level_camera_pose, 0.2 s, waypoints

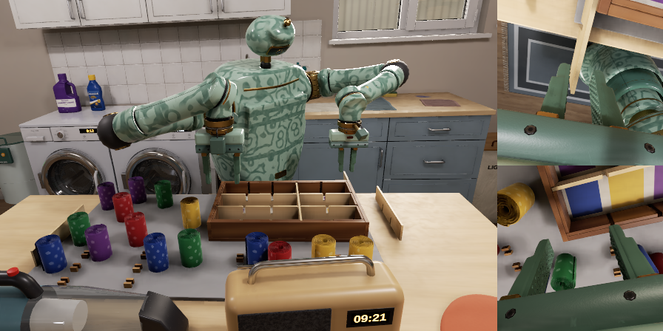R -79 340 776, -1 100 -2, 100 1 -9, 60. L 290 422 1007, -1 100 -1, -100 0 8, 22. Base. Camera 504, -2 37 93, 100 4 0
R480585444499600498600501491060 L573605502499600499400500508022 B500500500

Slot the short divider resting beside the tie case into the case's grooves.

R480585444500600499600500492060 L573607502500600500400500508022
